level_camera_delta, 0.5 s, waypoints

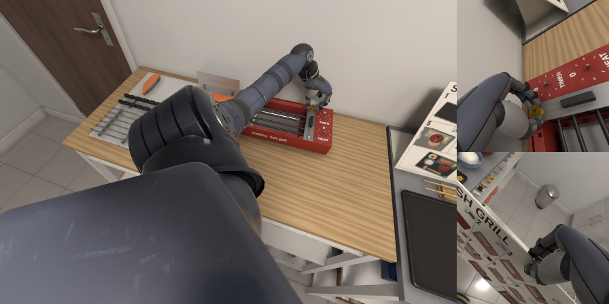R 462 311 -318, -19 98 8, 89 21 -40, 0, tips 15 39 125, 21 54 125, 4 50 126, -13 47 122, -27 50 109. L 332 563 594, -1 100 1, -100 -1 6, 16, tips 16 -31 124, 24 -61 125, 6 -63 124, -10 -42 56, -22 -41 51. Base. Head 73 56. Camera 645, 0 83 56, 100 0 0

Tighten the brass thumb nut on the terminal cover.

R501499500500500500500t498515495i499492497m501494497r501499499l500500500 L501500501499518499504t500503500i500497500m500498500r500500500l500500500 B500500500 E500500
